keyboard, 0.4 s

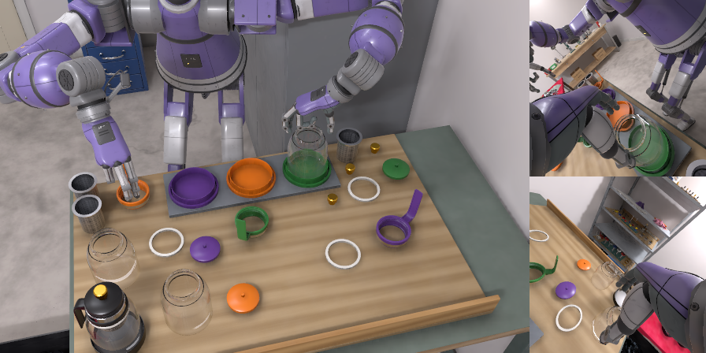R -294 863 781, 0 100 0, 46 0 -89, 85, tips 15 -3 124, 24 97 126, 6 97 125, -10 40 66. L 108 945 1017, 0 100 0, 100 0 -8, 86, tips 15 4 124, 24 -97 125, 6 -97 125, -10 -40 66. Base. Camera 1125, 0 74 67, 100 0 0

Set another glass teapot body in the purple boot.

R> a33 f46 s51 q16 x1 L> a11 r33 s77 q20
